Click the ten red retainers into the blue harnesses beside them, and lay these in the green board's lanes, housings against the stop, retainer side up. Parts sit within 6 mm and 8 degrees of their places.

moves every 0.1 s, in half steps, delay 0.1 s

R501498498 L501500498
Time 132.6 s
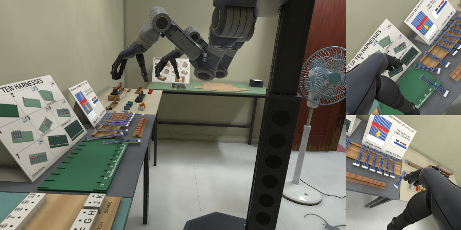C517 R494539563500600500405500531096t515488623i521606624m504606625r487607622l472604602e568530599 L462532478500600500595500469096t515512623i521394624m504394625r487393622l472396602e536521506

Rm500498500
Ri498500500m500481499r500489501l500498501
Ri496500500m500456485r500458494l502476507 L503498497
Ri495500500m502445462r502437467l506446496
R503500497m502460457r503451448l507440468
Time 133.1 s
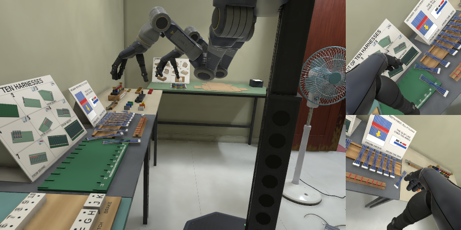C517 R493539563500600500405500531080t515488623i517606624m504560608r488561613l474575609e568530599 L462532478500600500595500469096t515512623i521394624m504394625r487393622l472396602e536521506

Ri498500500m502484470l505463455
Rm501496488l501490466
Rm500499494l500500486
Rt500501500i500499500m500500495r500500495l500501494
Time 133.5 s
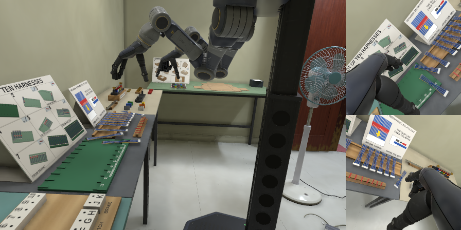C517 R494540563500600500405500531071t515488623i515605624m506543578r490540571l478538563e568530599 L462532478500600500595500469096t515512623i521394624m504394625r487393622l472396602e536521506

R500506492500496500500t500509501i500491501 L503500490
R496516484500490500500t500514501i500488501 L505500481
R492530475500480500500t500514499i500485495 L510502461
R490544466500472500500t500512493i500486489 L516502442
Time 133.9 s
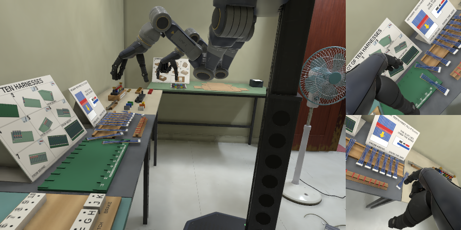C517 R493543560500600500403501523051t515501624i515591624m506544574r490540566l479539560e570531597 L463532474500600500595500469096t515512623i521394624m504394625r487393622l472396602e534522505

R488552461502470501500t500513485i500486483 L520502427
R486554459501468502500t501510485i501489488e519510491 L522502419e440480498
R487556457499466502500t501511489i501490494e518506494 L521502414e427448511
R488556460498466499500t501508496i500501500 L523504415e413430508
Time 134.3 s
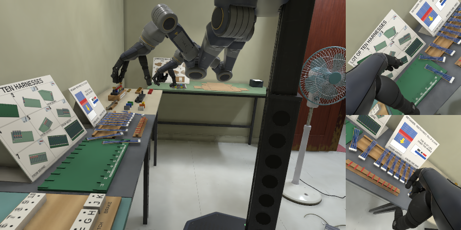C517 R490556551500600500400500499027t516516608i516574608m506544574r490540566l479539560e574534595 L467533457500600500595500469096t515512623i521394624m504394625r487393622l472396602e521517504

R488556460500466500500t500504498i500499499m500500499r500500499l500500499 L523504415e400426494
R486556459499466502500t500502500i501495500m500500501r500501500 L523502413e391426475
R487554457499466502500t500502500i501495500 L523502413e390428456
R489554458500466500500t500502500i500496500m500500501l501500500 L523504413e392428438
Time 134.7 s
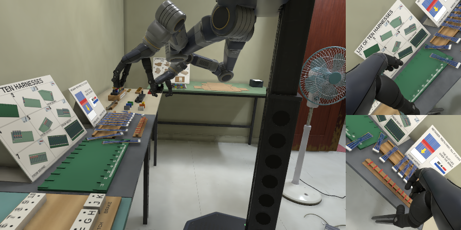C517 R487568543500600500404500473020t516522607i517570608m506544575r490541566l478539559e573534595 L473533439500600500595500469096t515512623i521394624m504394625r487393622l472396602e497501499

R488554460500468500500t500502500 L522504419e404434427
R487552463499470502500t500500499i500498499m500500499 L520502425e419442422
R491542471498474501500t501502499i501496499m500500497r500500498l500500499 L516500440e443456433
R495528480498482501500t500500499i500499500m500500499r500499500l500500501 L512500462e468472456
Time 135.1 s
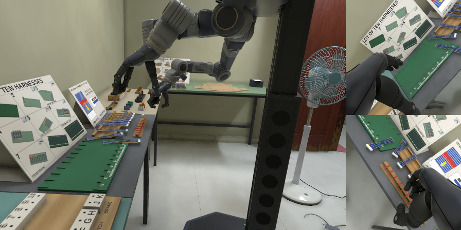C517 R484579535500600500412500452017t517523606i517568607m506544573r490541566l479539559e569533595 L477534423500600500595500469096t515512623i521394624m504394625r487393622l472396602e480488481

R497516487500490500500t500503500i500498500r500500499l500500499 L510500480e485486477
Rt500501501i499502501m500500502r500500501l500500501
R502500501m500500501
hold
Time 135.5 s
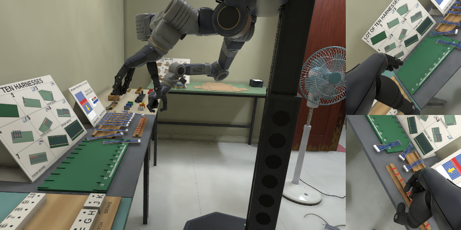C517 R483582533500600500415500448015t517525607i517568608m506544574r490540566l479539559e567533595 L478534421500600500595500469096t515512623i521394624m504394625r487393622l472396602e478486478

hold
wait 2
R503498497 L503498497
hold
hold
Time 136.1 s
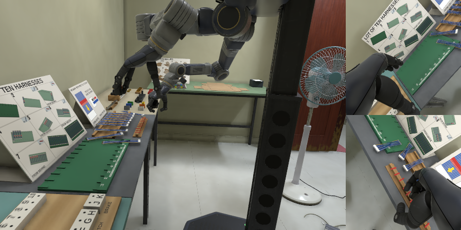C517 R484582533500600500415500448016t517525607i517569608m506544574r490540566l479539560e567533595 L478534420500600500595500469096t515512623i521394624m504394625r487393622l472396602e477486478

hold
B502501504
B509504515
B517508529
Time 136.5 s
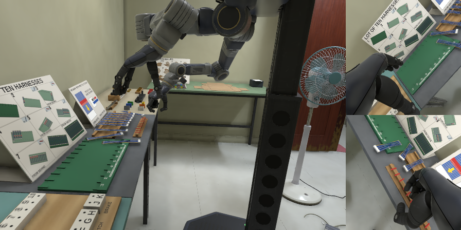C517 R483581532500600500415500447016t517525607i517569608m506544574r490540566l479539560e563533595 L478534419500600500595500470096t515512623i521394624m504394625r487393622l472396602e476486476

B525512543
B532516555
B537519563
L499502496 B539520569
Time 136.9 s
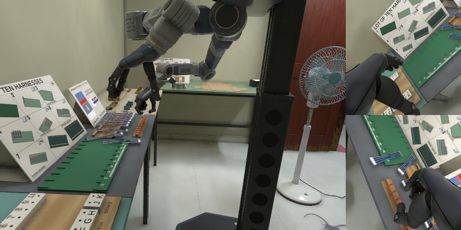C517 R464582516500600500423500436016t517525607i517569608m506544574r490540566l479539560e532533588 L475534404500600500599500483096t515512623i521394624m504394625r487393622l472396602e465486457

B540521572
B540521571
B538520566
B534517560
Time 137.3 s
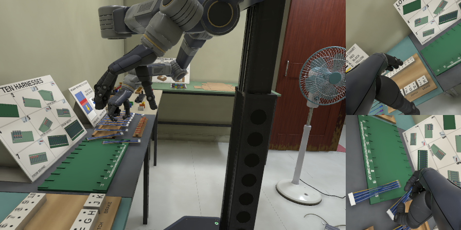C517 R441582486500600500439500421016t517525607i517569608m506544574r490540566l479539560e492533572 L476534379500600500600500505096t515512623i521394624m504394625r487393622l472396602e454486429

R504498501 B528514550
B522511538
B514507524
B506503510
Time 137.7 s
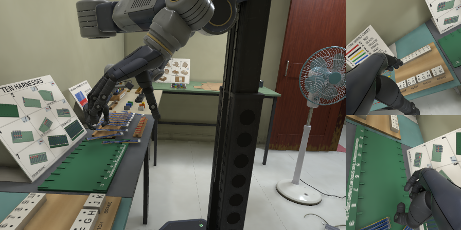C517 R430582464500600500451500413016t517525607i517569608m506544574r490540566l479539560e472533559 L479534363500600500598500519096t515512623i521394624m504394625r487393622l472396602e451486412

hold
hold
hold
hold
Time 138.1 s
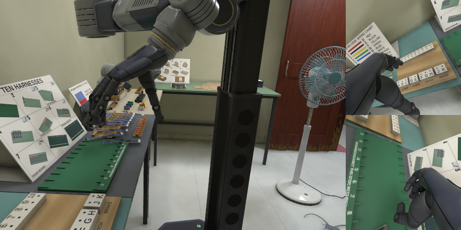C517 R430581464500600500451500413016t517525607i517569608m506544574r490540566l479539560e471533559 L480534363500600500598500520096t515512623i521394624m504394625r487393622l472396602e451486412

hold
hold
hold
hold
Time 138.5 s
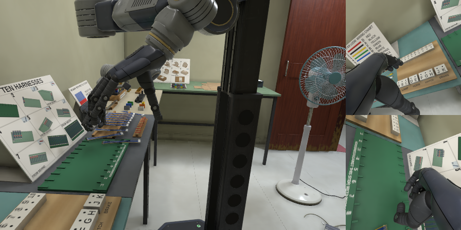C517 R429582463500600500451500413016t517525607i517569608m506544574r490540566l479539560e471533559 L480534362500600500598500519096t515512623i521394624m504394625r487393622l472396602e451486412

hold
R508510494500494500500
R514524487500486500500
R522538481500478500500
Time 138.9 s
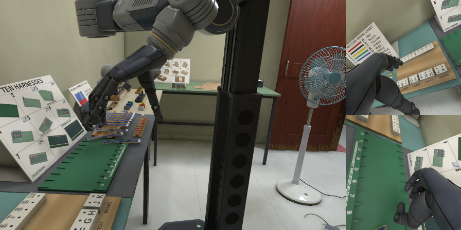C517 R430583463500600500454500411016t517525607i517569608m506544574r490540566l479539560e471533558 L480534363500600500598500520096t515512623i521394624m504394625r487393622l472396602e451486412

R525546476499474502500
R525554476499474502500
R522558479500478500500
R516552488498488499500
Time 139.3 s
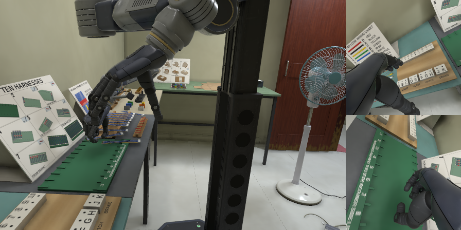C517 R435594458500600500471500404016t517525607i517569608m506544574r490540566l479539560e468534555 L480534363500600500598500520096t515512623i521394624m504394625r487393622l472396602e451486412

R508538494498496499500
R504518499500498500500
R502504501
hold
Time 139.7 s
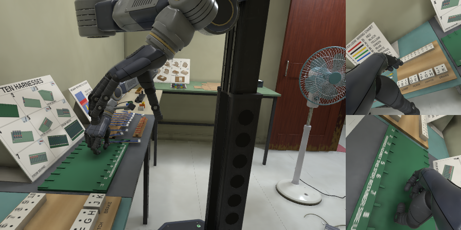C517 R437601456500600500476500403016t517525607i517569608m506544574r490540566l479539560e468535553 L480534363500600500598500520096t515512623i521394624m504394625r487393622l472396602e451486412

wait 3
R502500501
R502504501
R502508501
R502508501
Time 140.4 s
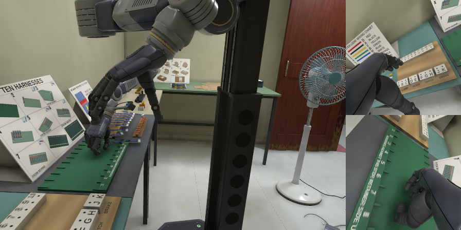C517 R436602456500600500475500403016t517525607i517569608m506544574r490540566l479539560e468535553 L480534363500600500598500520096t515512623i521394624m504394625r487393622l472396602e451486412

R502508501
R504508501
R504510501
R502498501
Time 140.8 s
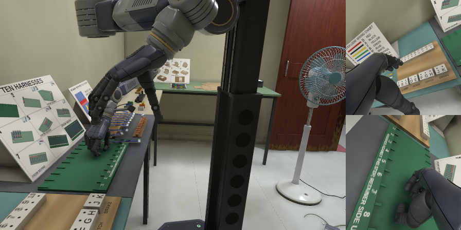C517 R436603456500600500475500403015t517525606i517568607m506544574r490540566l479539560e468535553 L480534363500600500598500520096t515512623i521394624m504394625r487393622l472396602e451486412

hold
hold
R502500501
hold
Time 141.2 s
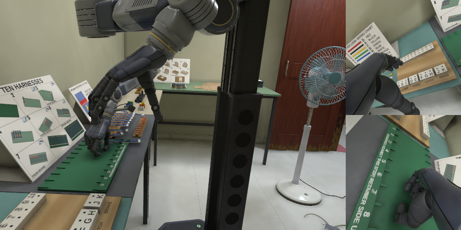C517 R436603456500600500475500403016t517525607i517569608m506544574r490540566l479539560e468535553 L480534363500600500598500520096t515512623i521394624m504394625r487393622l472396602e451486412

hold
R504482501
R505464503
R510458515499494502500
R521462530499486502500
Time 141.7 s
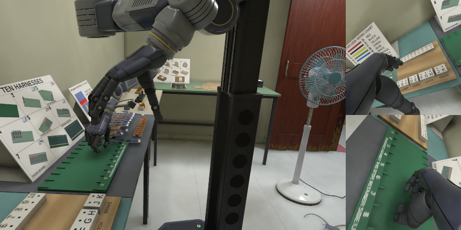C517 R437597458500600500477500403016t517525607i517569608m506544574r490540566l479539560e468533556 L480534362500600500598500520096t515512623i521394624m504394625r487393622l472396602e451486412

R535476549500478500500
R544492561501472498500
R548500569501470498500
R550500569500468500500
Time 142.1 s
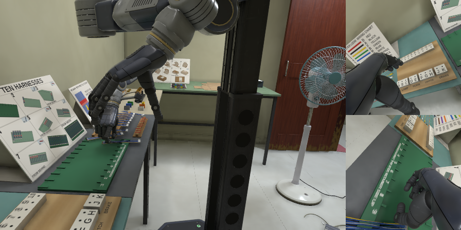C517 R446594470500600500496500400016t517525607i517569608m506544574r490540566l479539560e470524567 L480534363500600500598500520096t515512623i521394624m504394625r487393622l472396602e451486412

R545502564500470500500
R539508556501474498500
R527518538501482498500
R515524521500490500500
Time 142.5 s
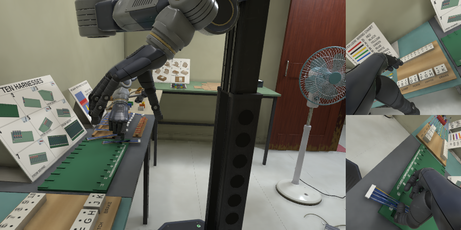C517 R453596482499600499515500401016t517525607i517569608m506544574r490540566l479539560e474518575 L480534363500600500598500520096t515512623i521394624m504394625r487393622l472396602e451486412

R509518506
hold
hold
hold
R502506501
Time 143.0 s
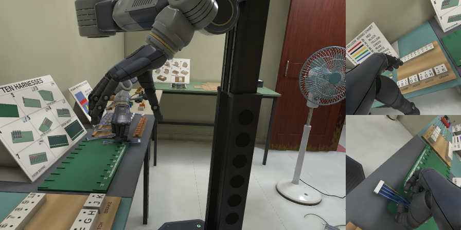C517 R454598483500600499517499401016t517525607i517569608m506544574r490540566l479539560e474519575 L480534363500600500598500520096t515512623i521394624m504394625r487393622l472396602e451486412

R501514502
R502516501500502500500
R502514501
R502508501
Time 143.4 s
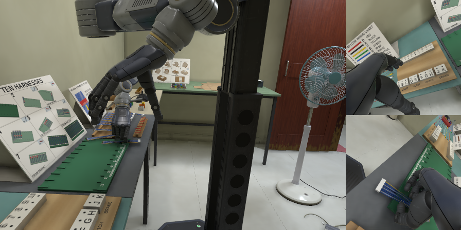C517 R454601483500600499516500401016t517525607i517569608m506544574r490540566l479539560e475520574 L480534363500600500598500520096t515512623i521394624m504394625r487393622l472396602e451486412

hold
R502500501502500501500
hold
hold
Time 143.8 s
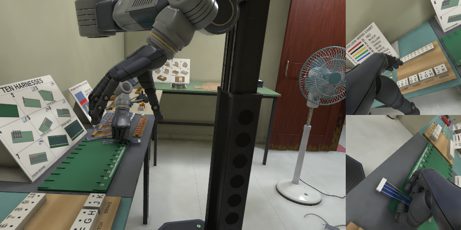C517 R454602483500600500516500401016t517525607i517569608m506544574r490540566l479539560e475520574 L480534363500600500598500520096t515512623i521394624m504394625r487393622l472396602e451486412

R500500500500500500500t501505500i501496500
Ri501495500
hold
R502500501t500502500i500496500
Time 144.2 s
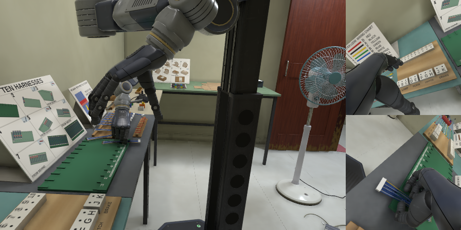C517 R454602484500600500516500401010t518529607i518565608m506544574r490540566l479539560e475520574 L480534363500600500598500520096t515512623i521394624m504394625r487393622l472396602e451486412

hold
Rt500497500i500499500
Rt500500499i501498499m500500499r500500498l500500499
Rt500502499i501496499m500500497r500500497l500500497
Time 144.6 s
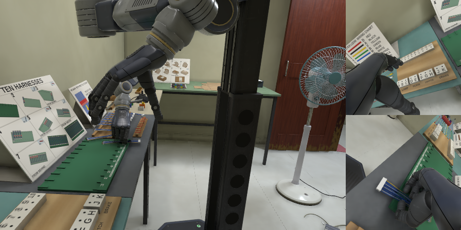C517 R454602484500600500516500401009t518529607i518563608m506543574r490540566l479539560e475520574 L480534363500600500598500520096t515512623i521394624m504394625r487393622l472396602e451486412

Rt500503499
Rm500500497r500500497l501500497
Rm500500497r500500497
Rm500500497l501501498
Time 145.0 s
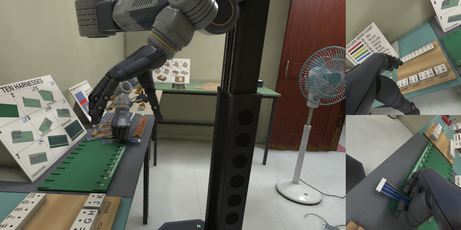C517 R454602484500600500516500401008t518529607i518562608m506544570r490540562l479539556e475520574 L480534363500600500598500520096t515512623i521394624m504394625r487393622l472396602e451486412

Rm500500497r500501498l500501498
R502498499
R502478499
R500458492499500502500i500496498r499501499
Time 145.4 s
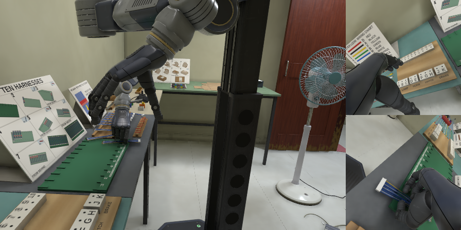C517 R454601484500600500516500401008t518530607i518563608m506544567r491541560l479540554e475519574 L480534363500600500598500520096t515512623i521394624m504394625r487393622l472396602e451486412

R495456472499502504500
R487468447e461504475
R480484420499504502500
R475494402501506504500
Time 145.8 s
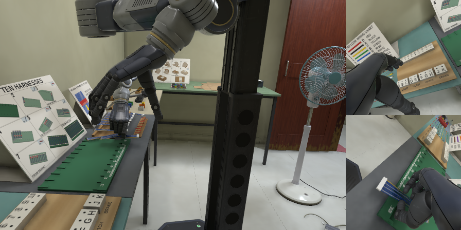C517 R452593475498600500515500401008t518530607i518563608m506544567r490542559l479540554e467520569 L480534363500600500598500520096t515512623i521394624m504394625r487393622l472396602e451486412

R475498394499508504500
R473498393499508504500
R472498395499506504500
R474500396499506504500e455518405
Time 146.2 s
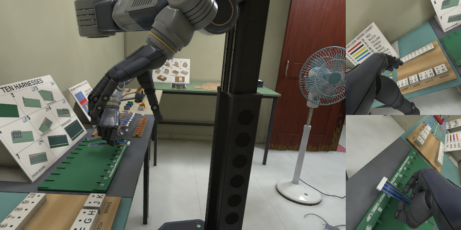C517 R446593452496600500509500400008t518530607i518563608m506544567r490542559l479540554e458528550 L480534363500600500598500520096t515512623i521394624m504394625r487393622l472396602e451486412

R474500396499506504500e456508403
R472498395499506504500e461502400
R470498395498506506500e467496398
R470500395498506506500e472488397
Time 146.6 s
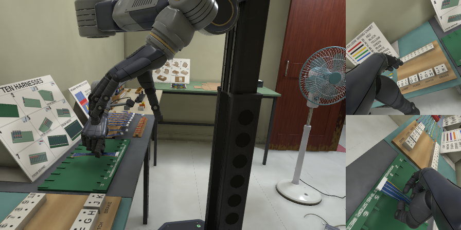C517 R440593429495600501505501400008t518530607i518563608m506544567r490542559l479540554e449529527 L480534362500600500598500520096t515512623i521394624m504394625r487393622l472396602e451486412

R472498397498508506500e478482397
R474500404e488480399
R480516426497504503500
R486532453497504505500
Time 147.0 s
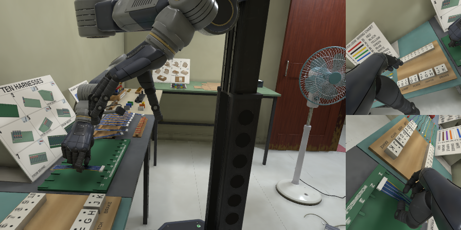C517 R435594407492600501501501400008t518530607i518563608m506544567r490542559l479540554e447525506 L480534362500600500598500520096t515512623i521394624m504394625r487393622l472396602e451486412

R491540479
R497538497499500504500
R499522504
hold
